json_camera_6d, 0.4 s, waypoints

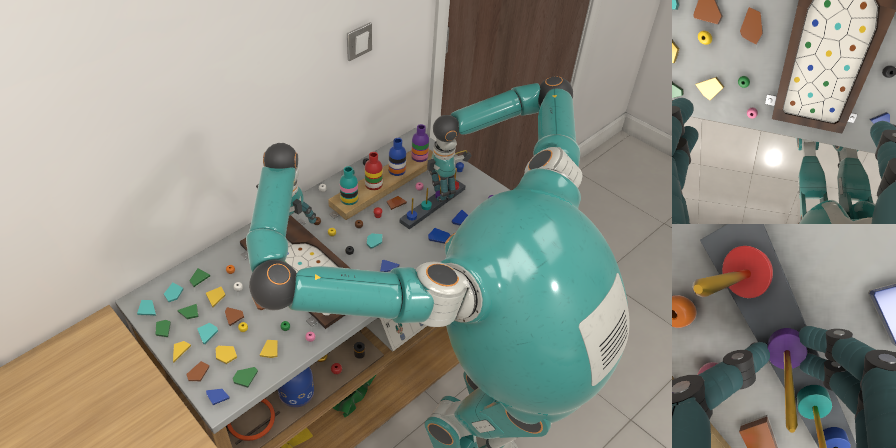R 305 -94 2034, 4 69 72, 35 66 -66, 20, tips 0 -19 145, 12 19 146, -12 19 146. L -106 28 1633, 4 70 71, 65 -56 51, 126, tips 0 75 145, 12 -74 147, -12 -74 147. Base. Camera 1434, -4 -70 -71
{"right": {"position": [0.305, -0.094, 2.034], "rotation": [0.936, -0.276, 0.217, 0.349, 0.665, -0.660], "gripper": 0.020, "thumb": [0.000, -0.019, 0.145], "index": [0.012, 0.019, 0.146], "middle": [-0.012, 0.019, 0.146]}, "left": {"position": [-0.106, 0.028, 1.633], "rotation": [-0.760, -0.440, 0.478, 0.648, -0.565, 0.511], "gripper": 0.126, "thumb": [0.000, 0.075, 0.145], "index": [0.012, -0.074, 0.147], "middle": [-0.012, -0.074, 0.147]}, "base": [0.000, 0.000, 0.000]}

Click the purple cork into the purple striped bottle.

{"right": {"position": [0.304, -0.103, 2.025], "rotation": [0.936, -0.276, 0.217, 0.349, 0.665, -0.660], "gripper": 0.005, "thumb": [0.000, -0.003, 0.139], "index": [0.012, 0.007, 0.142], "middle": [-0.012, 0.007, 0.142]}, "left": {"position": [-0.106, 0.028, 1.633], "rotation": [-0.760, -0.440, 0.478, 0.648, -0.565, 0.511], "gripper": 0.126, "thumb": [0.000, 0.075, 0.145], "index": [0.012, -0.074, 0.147], "middle": [-0.012, -0.074, 0.147]}, "base": [0.000, 0.000, 0.000]}
